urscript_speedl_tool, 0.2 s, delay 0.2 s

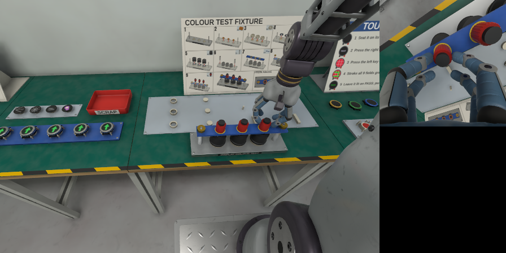R 261 426 384, 0 100 0, -91 0 41, 29, tips 18 -22 147, 18 23 147, -18 22 146, -18 -22 146. Base. Head -4 51. Camera 546, 0 78 63, 100 0 0

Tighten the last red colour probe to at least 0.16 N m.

speedl(in_tool([0.000, 0.000, 0.000, 0.00, 0.00, 0.00]), a=5)
rq_move(231)
set_thumb([0.000, 0.035, -0.014])
set_index([0.000, -0.056, -0.014])
set_middle([0.000, -0.052, -0.015])
set_ring([0.000, 0.043, -0.015])
set_base([0.000, 0.000, 0.00])
set_head([0.00, 0.00])
